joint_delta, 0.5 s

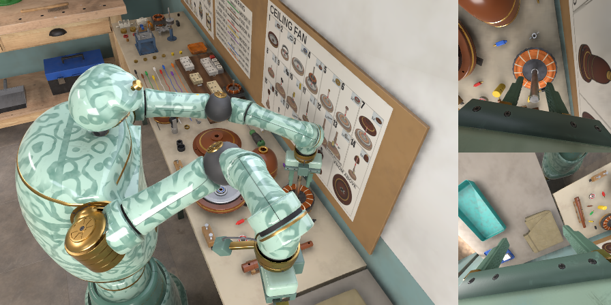R joints 118 -20 68 95 1 154 30, 400 -416 435, 0 0 -100, 0 100 0, 110. L joints 88 6 -82 42 113 -106 -36, 627 98 118, -1 0 -100, 96 -27 -1, 45. Torso joints 317. Base. Camera 287 -738 1103, 9 71 -70, 99 -13 -1

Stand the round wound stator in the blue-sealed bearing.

L501500500500500499500460 B500500500
